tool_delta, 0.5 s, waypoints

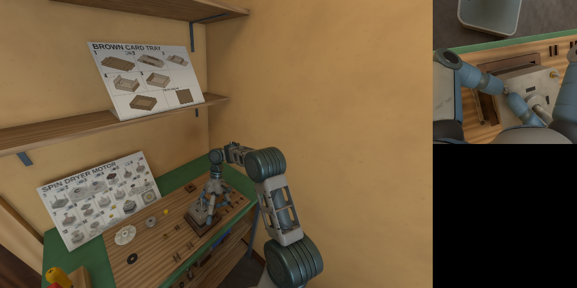R -13 632 474, -7 91 -40, -99 0 17, 12, tips 0 -15 128, 124 0 138, 0 15 128, -124 0 138. Base. Camera 731, 0 50 87, 100 0 0

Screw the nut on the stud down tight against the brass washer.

R500500500501500500488t500507500i500500500m500493500r501500500 B500500500
